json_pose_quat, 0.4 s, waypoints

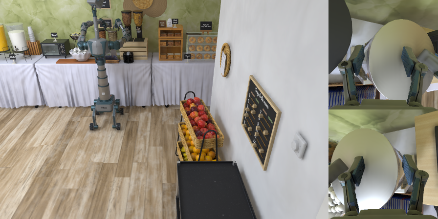R 713 -142 455, 65 28 -71, -2 -92 -39, 65. L 715 -26 456, 64 -31 -70, -2 -92 39, 65. Base. Camera -3440 -790 1384, 87 -2 -50, -3 -100 0
{"right": {"position": [0.713, -0.142, 0.455], "rotation": [0.182, -0.920, 0.077, -0.338], "gripper": 0.065}, "left": {"position": [0.715, -0.026, 0.456], "rotation": [0.191, 0.920, 0.060, 0.337], "gripper": 0.065}, "base": [0.000, 0.000, 0.000]}

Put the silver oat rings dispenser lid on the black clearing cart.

{"right": {"position": [0.714, -0.142, 0.455], "rotation": [0.180, -0.921, 0.075, -0.336], "gripper": 0.043}, "left": {"position": [0.715, -0.026, 0.457], "gripper": 0.043}, "base": [0.000, 0.000, -0.001]}
